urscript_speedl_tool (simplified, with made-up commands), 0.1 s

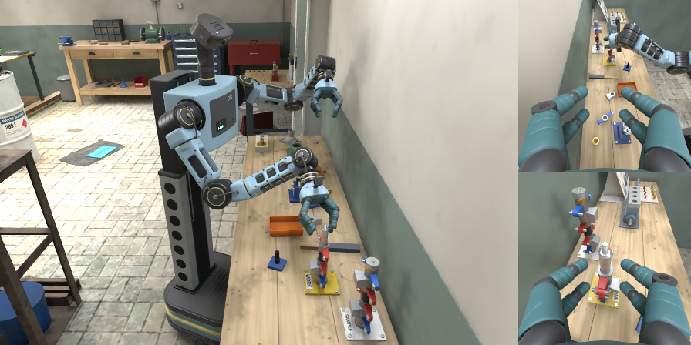R 170 615 831, 15 59 -80, -98 1 -18, 43, tips 19 -30 131, 19 29 131, -19 30 131, -19 -30 131. L 245 418 1280, -6 62 -78, -100 0 7, 43, tips 19 29 131, 19 -30 131, -19 -30 131, -19 30 131. Base. Camera 800, -1 46 89, 100 1 0

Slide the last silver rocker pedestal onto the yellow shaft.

right: speedl(in_tool([-0.014, 0.001, -0.014, 0.00, 0.00, 0.00]), a=5)
right: rq_move(155)
right: set_thumb([0.000, 0.000, 0.000])
right: set_index([0.000, 0.000, 0.000])
right: set_middle([0.000, 0.000, 0.000])
right: set_ring([0.000, 0.000, 0.000])
left: speedl(in_tool([-0.003, -0.001, -0.003, 0.00, 0.00, 0.00]), a=5)
left: rq_move(157)
left: set_thumb([0.000, 0.000, 0.000])
left: set_index([0.000, 0.000, 0.000])
left: set_middle([0.000, 0.000, 0.000])
left: set_ring([0.000, 0.000, 0.000])
set_base([0.000, 0.000, 0.00])
